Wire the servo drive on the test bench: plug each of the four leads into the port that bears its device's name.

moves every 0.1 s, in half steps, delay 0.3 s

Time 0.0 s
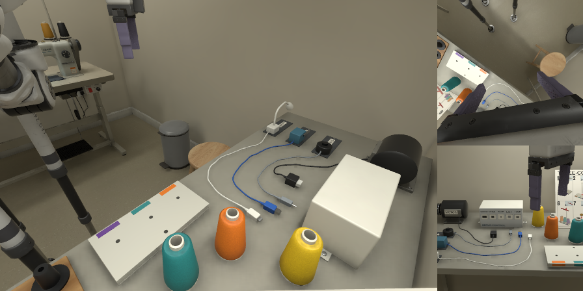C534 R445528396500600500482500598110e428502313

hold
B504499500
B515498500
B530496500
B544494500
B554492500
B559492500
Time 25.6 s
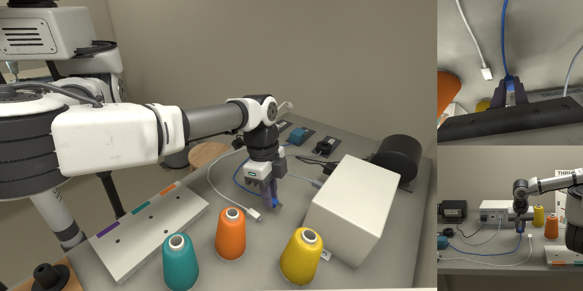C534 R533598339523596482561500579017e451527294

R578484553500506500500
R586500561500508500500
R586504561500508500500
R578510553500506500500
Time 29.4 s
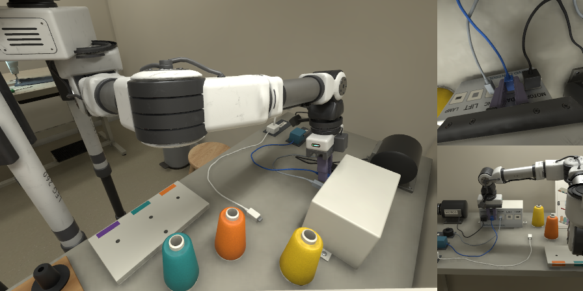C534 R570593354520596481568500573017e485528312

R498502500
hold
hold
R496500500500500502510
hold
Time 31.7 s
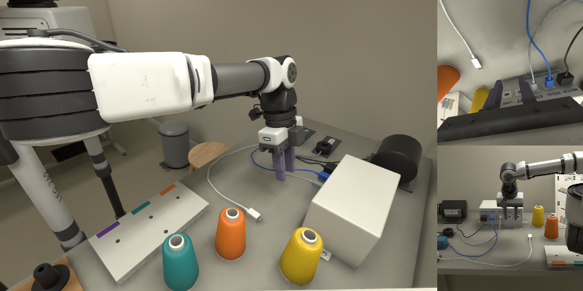C534 R536586345522595480570499571034e453518297

R461534477
R485530487
R500520494
hold
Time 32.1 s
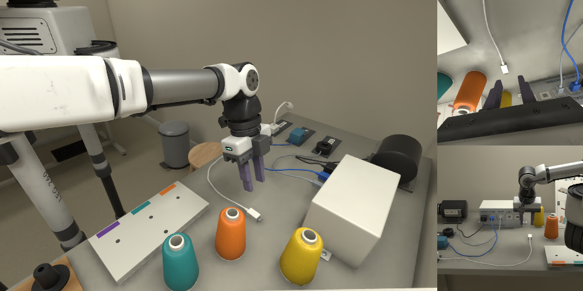C534 R519590339521595478572500570034e439519293

hold
hold
R502510498
R506522496
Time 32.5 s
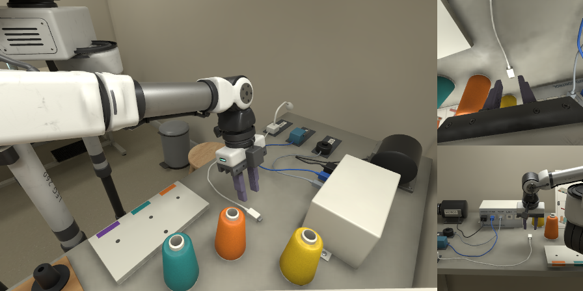C534 R519593337521595478572500570034e439520293

R510538492e508528492
R512550490
R512552490
R510542492
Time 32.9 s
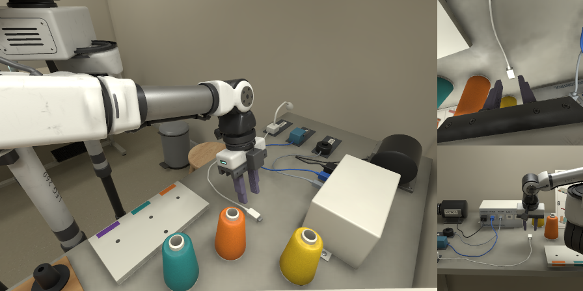C534 R520596337521595478572500570034e440523292

R506528494
R502516498
R502506500
hold
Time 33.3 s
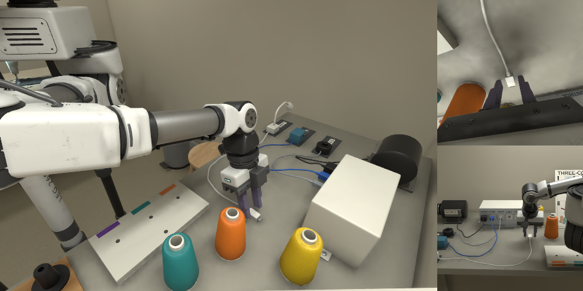C534 R522606334520595478572501570034e442528291

R500500500
R500500500500500500466
hold
hold
hold
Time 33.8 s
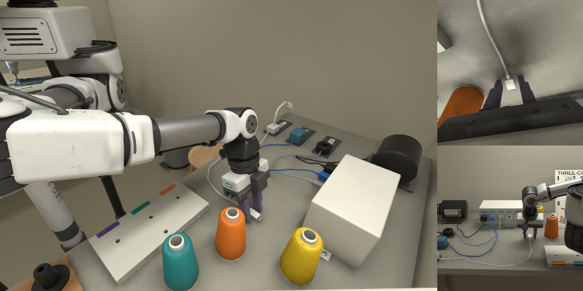C534 R522607334521595478572500570034e443529291

hold
hold
hold
hold
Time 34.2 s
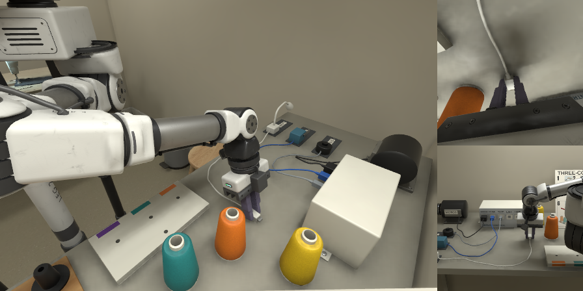C534 R522607334521595478572500570017e443529291

R500492500
R500480500
R502462500
R510448500
R540450502500498500500
R570464505500496500500
R584478507500496500500
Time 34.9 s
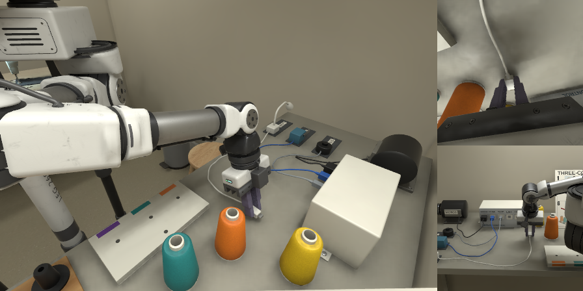C534 R523602334521595478572500570017e442525292

R580484503500496500500
R562490496500496498500
R544496490
R526498487
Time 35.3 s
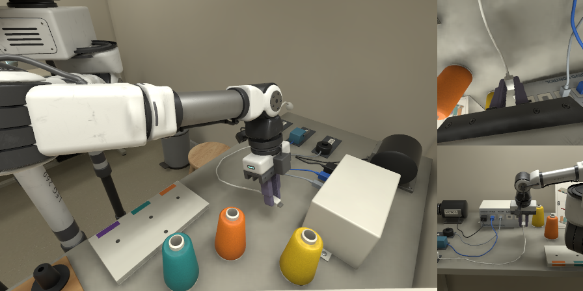C534 R537594335521596479570500571017e454524296

R514500489500500500500
hold
hold
hold
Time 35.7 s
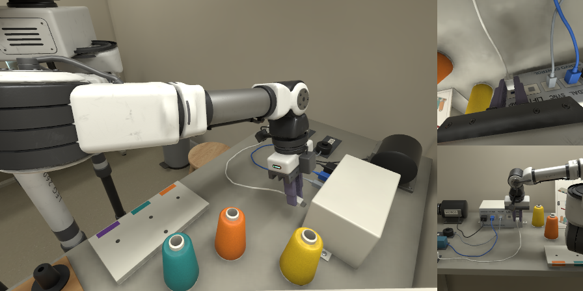C534 R545593333522595479569500572017e458524297

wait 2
R502500498
R504500498500498500500
R506500496
R506500496
